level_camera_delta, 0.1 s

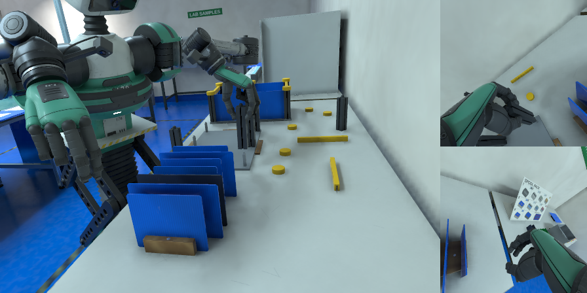R -220 176 422, 1 100 0, 55 -1 -83, 18, tips 15 30 124, 24 63 126, 6 64 125, -10 40 66, -22 39 60. L 35 221 812, 0 100 0, -98 0 21, 21, tips 15 -30 124, 24 -65 125, 6 -66 125, -10 -42 56, -22 -42 51. Base. Camera 1184, -4 35 93, 100 10 0

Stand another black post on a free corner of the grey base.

R500500500500500500501t500500500i500500500m500500500r500500500l500500500 L500502500500500500485t501483494i499509497m500508497r499500501l501501501 B500500500
